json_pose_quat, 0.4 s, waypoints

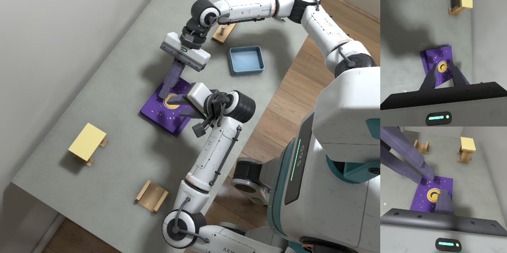R 501 -157 842, 19 68 -71, 96 -28 -1, 0. L 449 -115 883, 55 -17 -82, 78 -22 58, 38. Base. Camera 380 318 1940, 2 -34 -94, -95 -29 9
{"right": {"position": [0.501, -0.157, 0.842], "rotation": [0.233, -0.739, -0.554, -0.304], "gripper": 0.000}, "left": {"position": [0.449, -0.115, 0.883], "rotation": [0.244, 0.761, 0.573, 0.180], "gripper": 0.038}, "base": [0.000, 0.000, 0.000]}

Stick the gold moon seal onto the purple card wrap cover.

{"right": {"position": [0.481, -0.151, 0.850], "rotation": [0.232, -0.739, -0.554, -0.304], "gripper": 0.001}, "left": {"position": [0.463, -0.066, 0.905], "rotation": [0.241, 0.763, 0.572, 0.182], "gripper": 0.050}}
